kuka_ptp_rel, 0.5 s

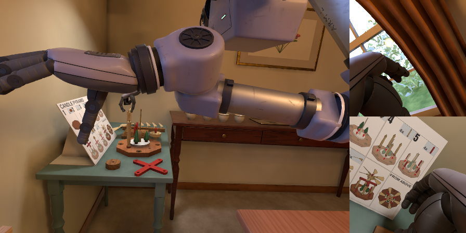R joints -8 51 90 47 -45 8, 448 -567 188, 0 2 -100, 100 -9 0, 33, tips 15 23 125, 23 70 125, 5 70 125, -11 40 66, -27 37 59. L joints -36 23 134 -29 -33 60, 388 333 342, 61 -1 -79, -77 -26 -58, 96, tips 15 12 123, 26 -105 124, 5 -106 125, -16 -106 122, -40 -102 103. Torso joints 679. Base. Camera 225 601 406, -6 -98 -20, -100 4 7

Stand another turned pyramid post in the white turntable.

R: PTP_REL {A1 6.63, A2 -1.91, A3 -12.29, A4 0.33, A5 1.64, A6 -3.13}
